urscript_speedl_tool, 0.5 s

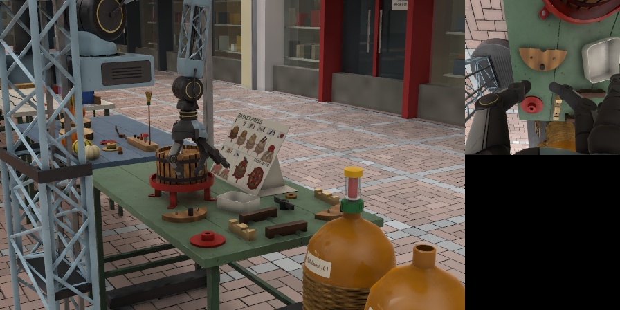R -149 530 2046, 0 100 -1, 88 0 48, 34, tips 0 -34 175, 30 123 158, 0 23 177, -30 123 158. Camera 707, 0 23 97, 100 1 0

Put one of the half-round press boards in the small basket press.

speedl(in_tool([0.001, 0.001, 0.072, 0.00, 0.00, 0.00]), a=5)
rq_move(195)
set_thumb([0.000, -0.008, 0.004])
set_index([0.000, 0.013, -0.012])
set_middle([0.000, 0.033, 0.009])
set_ring([0.000, 0.013, -0.012])
